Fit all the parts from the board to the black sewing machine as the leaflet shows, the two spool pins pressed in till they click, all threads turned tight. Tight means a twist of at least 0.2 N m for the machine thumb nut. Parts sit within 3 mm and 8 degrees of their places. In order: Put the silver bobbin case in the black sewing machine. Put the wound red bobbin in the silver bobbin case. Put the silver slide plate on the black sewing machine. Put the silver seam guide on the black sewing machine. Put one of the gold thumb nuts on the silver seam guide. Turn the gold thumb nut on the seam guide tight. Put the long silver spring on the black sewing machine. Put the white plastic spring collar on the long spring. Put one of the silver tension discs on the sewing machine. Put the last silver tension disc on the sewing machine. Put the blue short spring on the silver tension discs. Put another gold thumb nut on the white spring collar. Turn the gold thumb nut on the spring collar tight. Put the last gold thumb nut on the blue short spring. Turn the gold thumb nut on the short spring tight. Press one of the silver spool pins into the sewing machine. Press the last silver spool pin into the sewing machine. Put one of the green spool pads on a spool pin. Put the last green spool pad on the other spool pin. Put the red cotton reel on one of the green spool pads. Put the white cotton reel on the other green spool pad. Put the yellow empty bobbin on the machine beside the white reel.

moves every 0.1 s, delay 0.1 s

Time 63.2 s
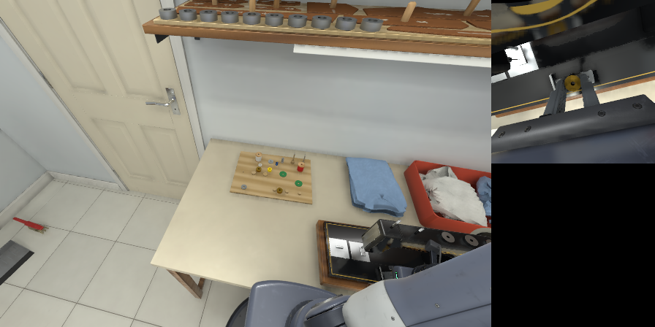C548 R612672291505596528599500484025e585536266

R502499494
R503499490
R504499502
R506500516
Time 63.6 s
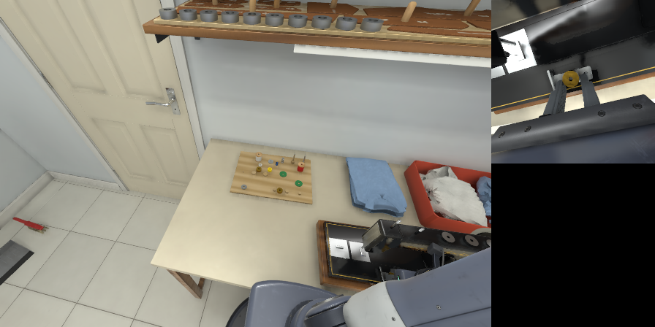C548 R613672290504596528599501484026e585536266

R503500517
R498500507
R495500491
R495499480
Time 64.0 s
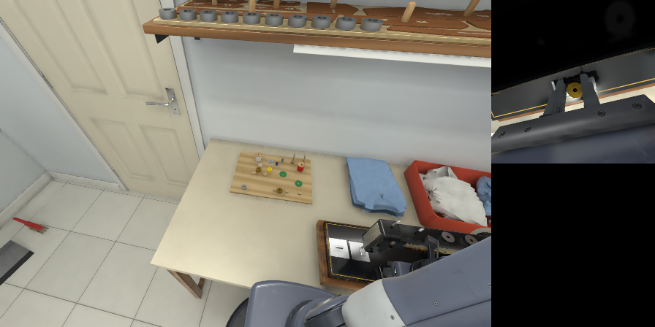C548 R612672292505596528599500484026e584536267

R498499482
R504500494
R507500510
R507500521
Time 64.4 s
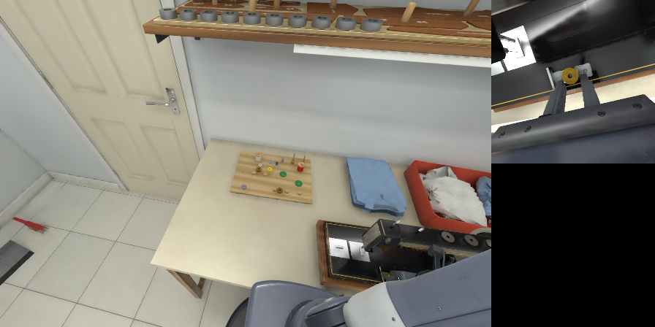C548 R612672289504596528599501484026e585535265

R504500518
R498499507
R496500492
R494500480
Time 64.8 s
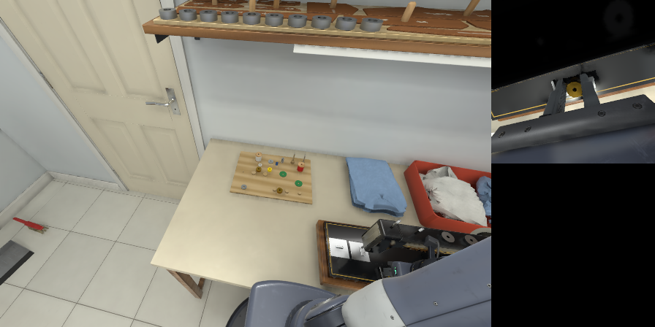C548 R613672293505596528599500484026e584536268

R499499483
R503499494
R507500510
R507500521
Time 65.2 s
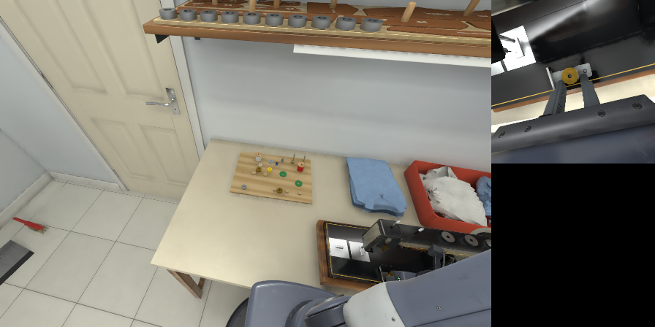C548 R613672290504596528599501484026e585536266

R504500519
R498500507
R495500490
R495499479
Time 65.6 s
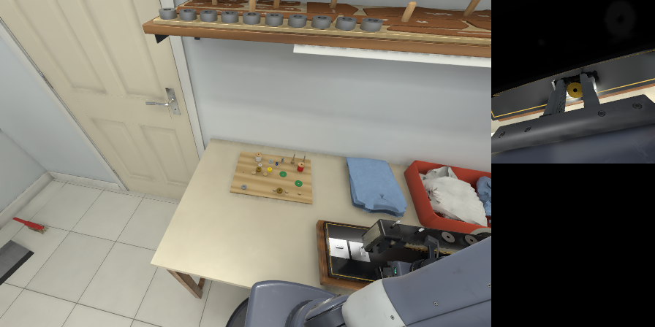C548 R612672292505596528599500484026e584536267

R498499482
R504499494
R507500511
R507500521
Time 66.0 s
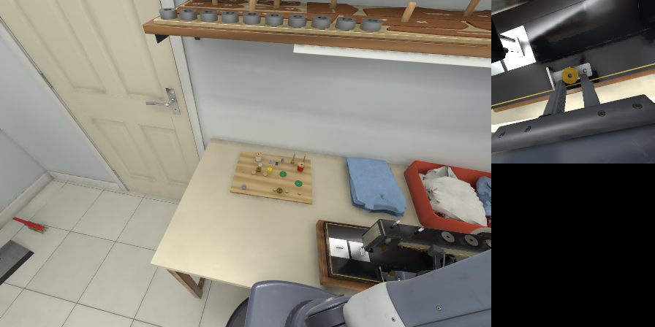C548 R613672290504596528599501484026e585536266

R503500518
R498500506
R495500491
R494499481
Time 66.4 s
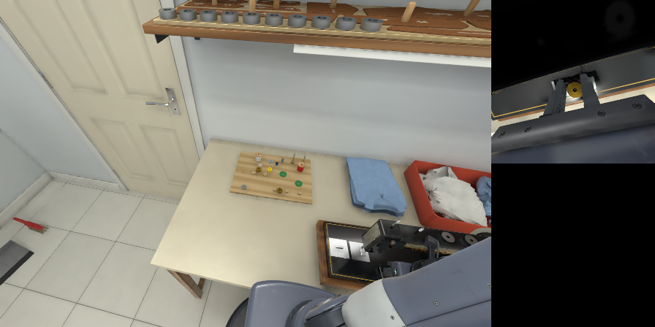C548 R612672292505596528599500484026e584536267

R497499489
R501500502500499500503
R502500506500495500500
R502500503500490500500
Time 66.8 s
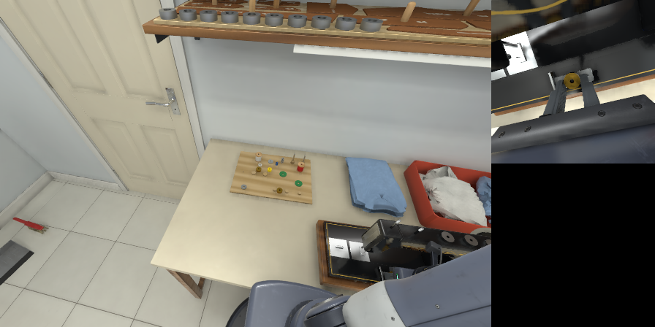C548 R612672291504596528599500487029e585536266

R501500501500487500500
R500500500500487500500
R500500500500492500500
hold
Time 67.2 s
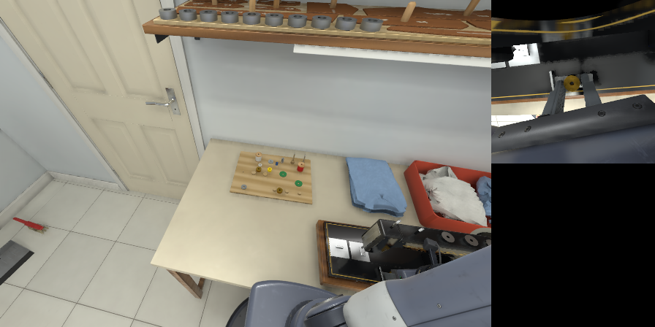C548 R613672291499596529600500503029e586536266

hold
R500500500500500500471
hold
hold
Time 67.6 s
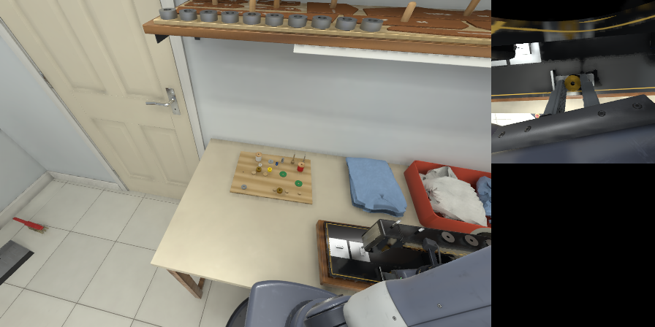C548 R613672291499596529600500504025e586536266

hold
R501499500500501499500
R501499500500507499500
R501499500500512499500
R501499500500514500500
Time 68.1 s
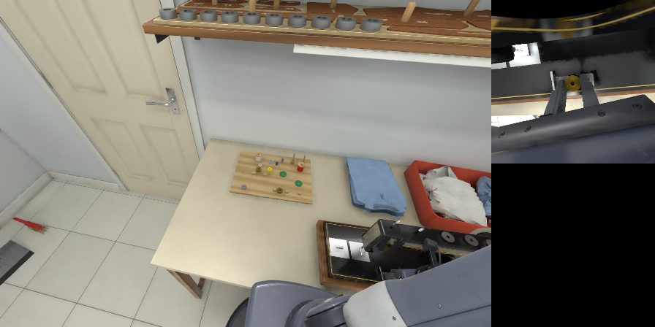C548 R612672291500596529600500498024e586536266

R501499500500515500500
R501499500500516500500
R500499500500515499500
R500499500500509499500
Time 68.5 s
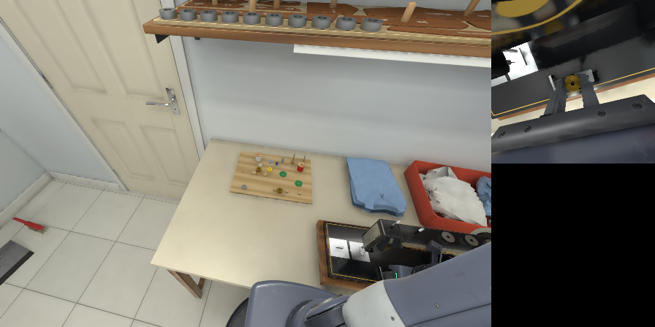C548 R612672291506596528597500477024e584535266

R500500500500503500500
hold
hold
R500500500500506500500
R500500500500512500500
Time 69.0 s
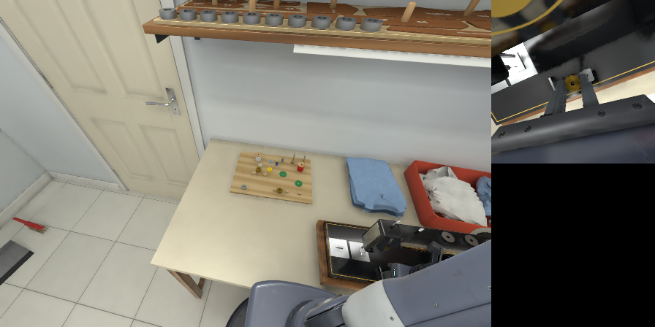C548 R612672291509596527595500469024e584535267

R500499500500514500500
R500499500500513500500
R500499500500513500500
R500499500500513500500
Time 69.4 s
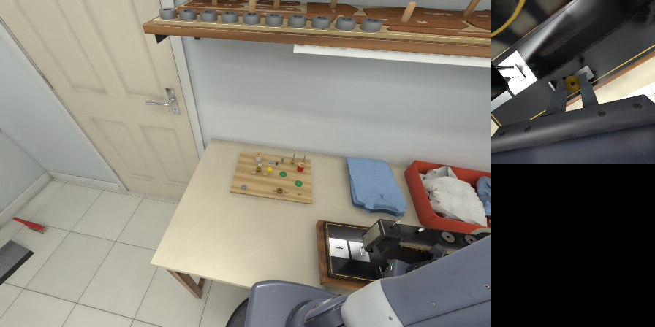C548 R612672291514596525587500451023e582535268

R500499500500509500500
hold
hold
R499499500500501500510
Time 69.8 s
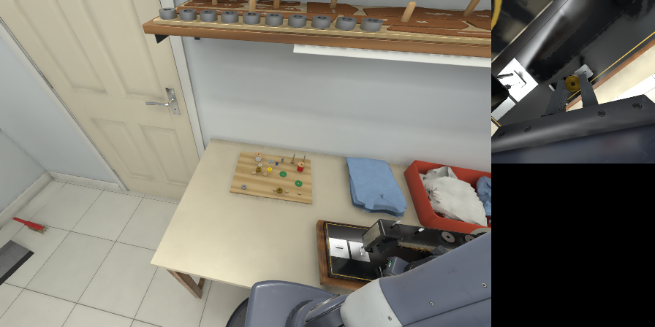C548 R612672291516596524583500445023e582534269

R499499500500501500508
hold
hold
R500498500
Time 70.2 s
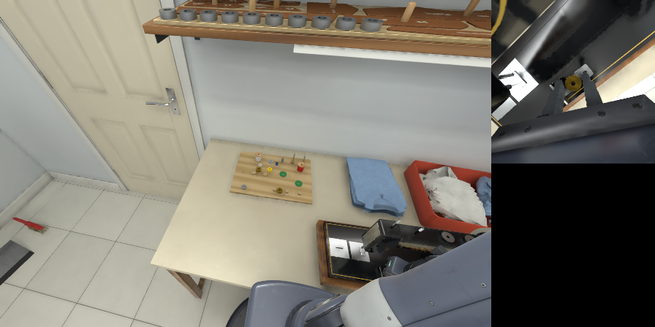C548 R612672291516596523583500444031e581534268

R500488500
R500475499
R498461495500499500500
R497452492499498501493
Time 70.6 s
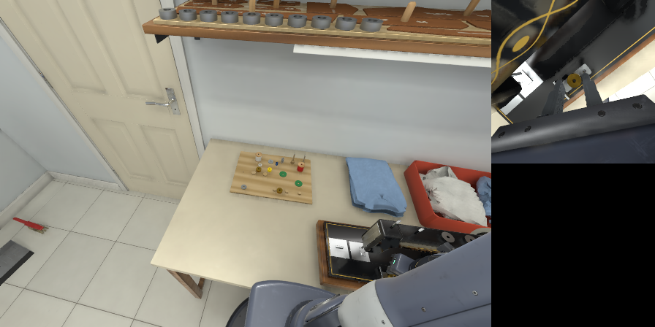C548 R612662291516596524583500445031e569529263

R497448495498497501500
R499447501497497501500
R500447505497498502500
R500446509498498502500
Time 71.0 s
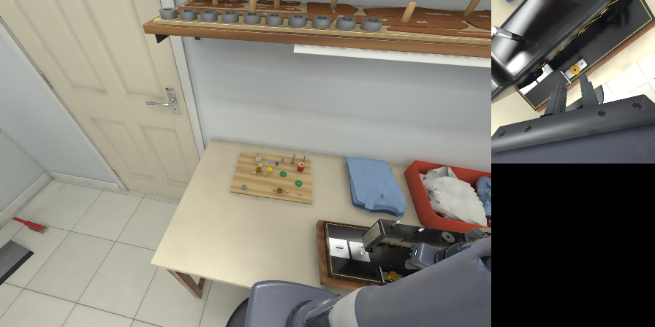C548 R611641290514597521585499448024e551525256

R500451519498497501500
R499457530498497501500
R500465540498497502500
R501476546499497502500
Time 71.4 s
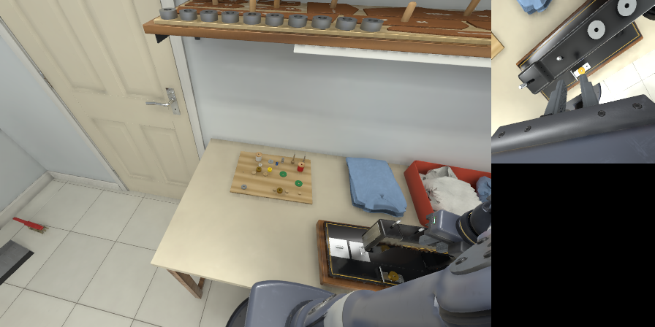C548 R611619302511598518587499451024e540525251

R497492550499497501500
R490508550499497501500
R486519548499497501500
R485525547499498502500
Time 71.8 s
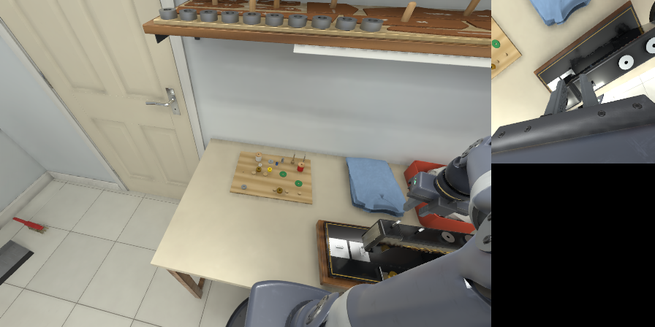C548 R608619320509598516589499455024e547525256

R484527546499497502500
R484527546499497501500
R483525546499497501500
R482524547499497501500
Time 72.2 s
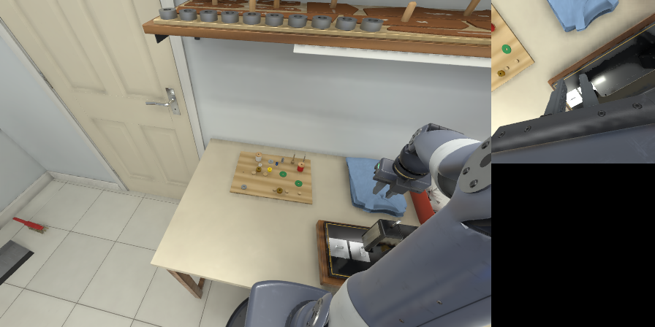C548 R601630340507599513591500458024e556527270

R482523546499497501500
R481522545499497501500
R479522544499498501500
R477522545498498501500
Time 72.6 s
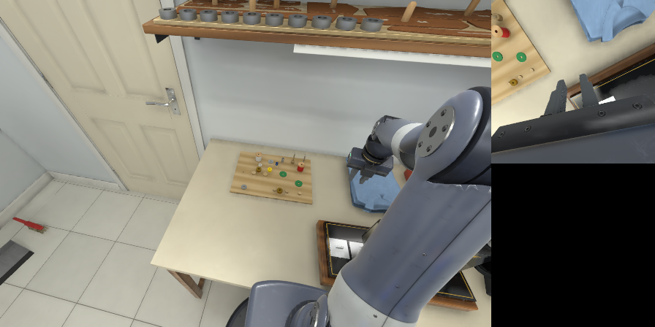C548 R593640360505599511592499462024e561533288

R476521544498497501500
R476521542499497501500
R474521541499497501500
R473520541499497501500
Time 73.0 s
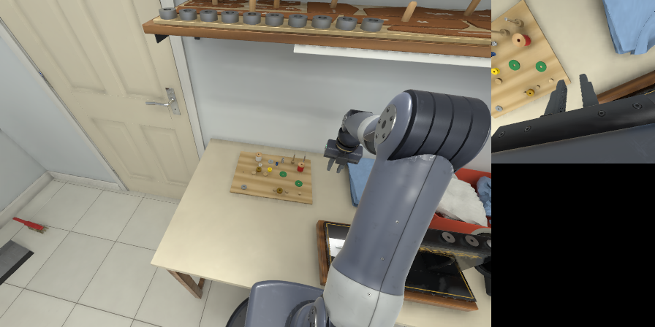C548 R582650379503600508594499465024e561543305

R470520541499497501500
R469520539499498501500
R467520537498498501500
R466520535498497501500
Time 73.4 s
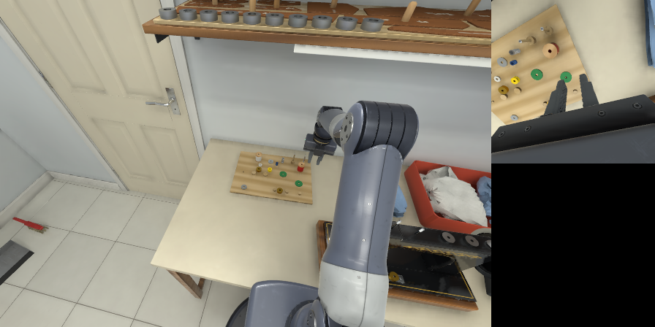C548 R567660399502600504595499469024e555559323

R464520534499497501500
R463519532499498501500
R464520531498498501500
R469522530498497501500
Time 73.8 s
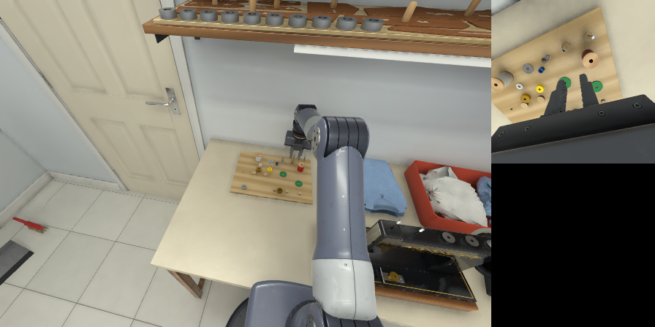C548 R553668412501600501596500472024e550571332

R482519526
R492514522500499500500
R499507512
R500502503
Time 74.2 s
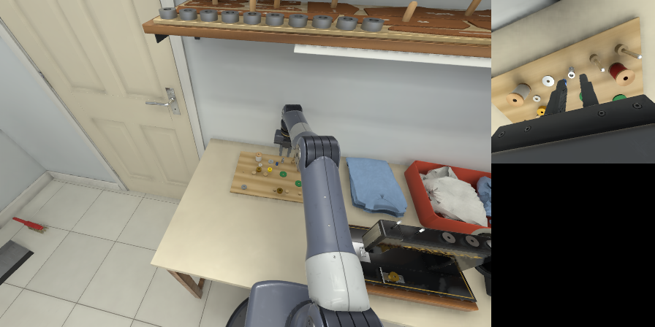C548 R546676422501600499597499475024e545591341

hold
hold
R501499499
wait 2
R502498498
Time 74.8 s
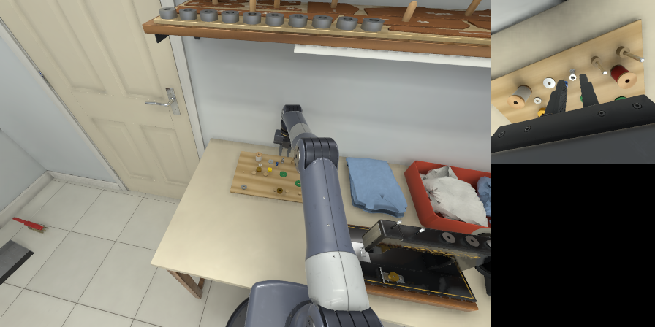C548 R546676423500600500597500475024e545593341

hold
hold
hold
R499509498
R499518498500499501500
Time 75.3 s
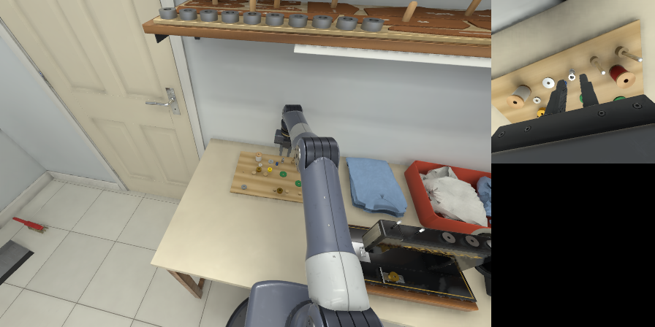C548 R546675422500600500597500475024e545593341

R499520498
R500515500
R500509499
R500503499
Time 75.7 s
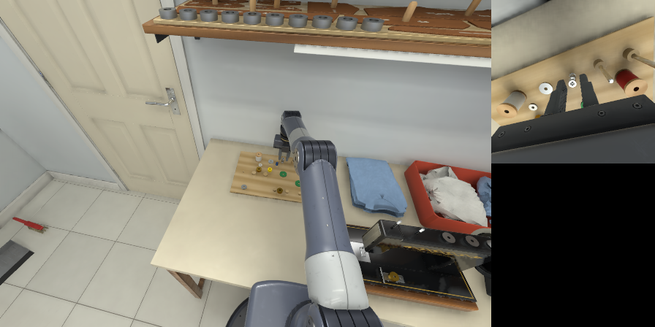C548 R546683422500600500597500476024e545597342

hold
hold
R501499499500500500484
hold
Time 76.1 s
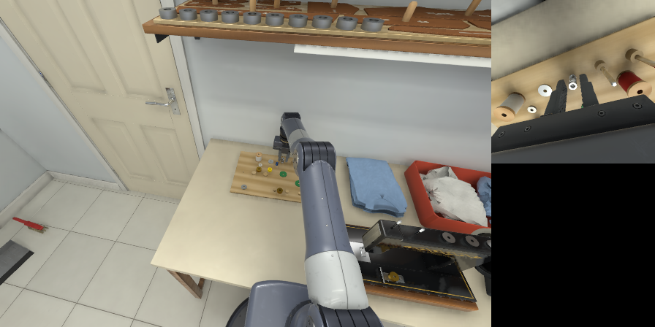C548 R546684422500600500597500476021e545598342

hold
hold
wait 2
R500493499
R500483499
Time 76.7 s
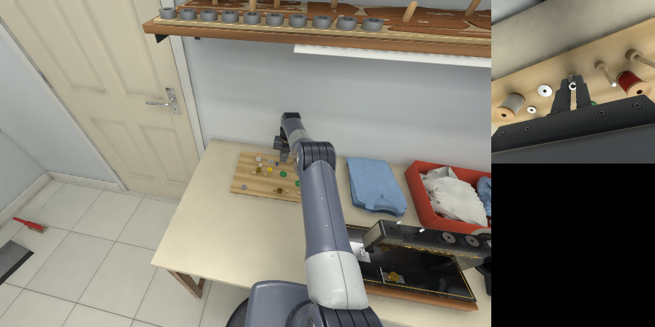C548 R546684422500600499597500476011e545598342

R501474493
R503470483
R509469472
R516472462500499500500
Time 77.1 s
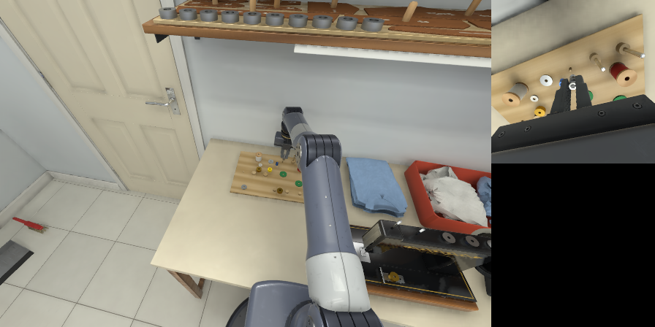C548 R546675419500600500597500476011e546587339

R522474457
R523474456
R522474456499499500500
R522474455
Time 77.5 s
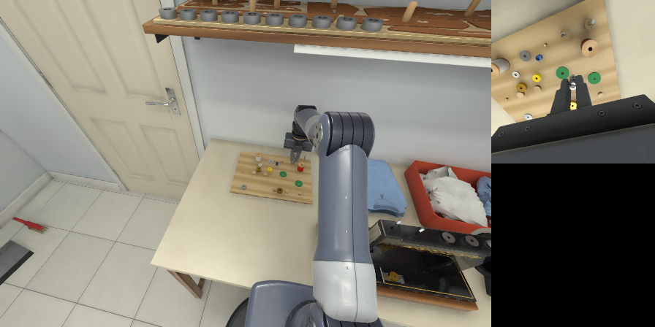C548 R554663402500600500597500477011e550564328

R521474456500499500500
R521474456
R521474455499499500500
R521474455
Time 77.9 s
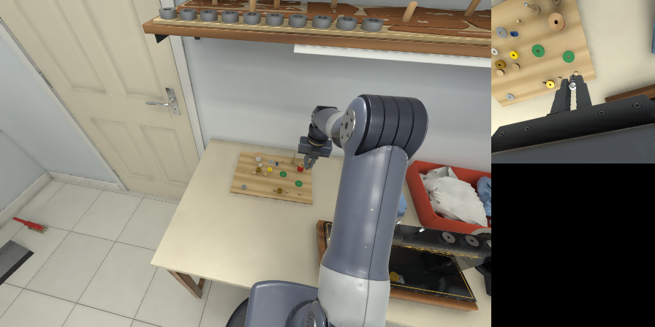C548 R563652384500600501598501478011e553548313

R520474456499499500500
R520474456
R520474456500499500500
R520474456
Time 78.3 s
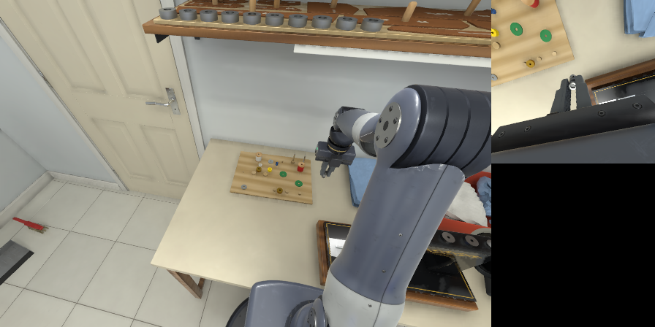C548 R573640363499600500598501480011e555534291

R520474455499499500500
R520474456
R520473457499499500500
R520473456
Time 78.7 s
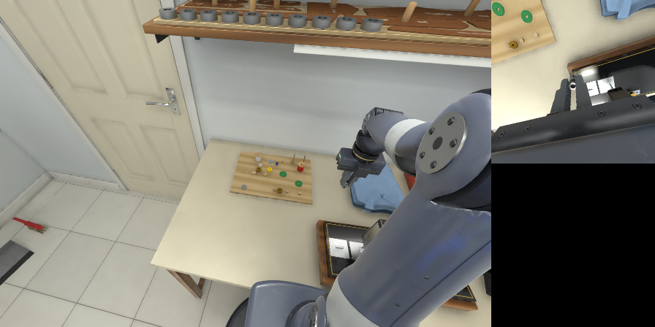C548 R582629344499600500598501481011e553528273

R519473457499499499500
R520472457
R520471458499499500500
R518473460
